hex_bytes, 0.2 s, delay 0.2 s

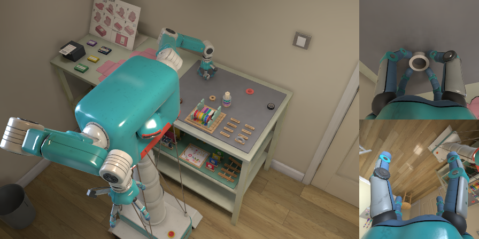R -187 934 472, 0 100 0, 55 0 83, 126, tips 0 -73 123, 72 0 123, 0 72 123, -72 0 123. L 125 1416 1606, 1 100 0, -19 0 -98, 45, tips 0 30 123, 28 0 123, 0 -29 123, -28 0 123. Base. Camera 1443, -2 75 66, 100 3 0

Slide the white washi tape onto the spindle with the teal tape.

800800800800800800000800800800800800800800800800800800800800800800800800800CD580079A7CB7498007A68008AE7B28A48007A7800800800
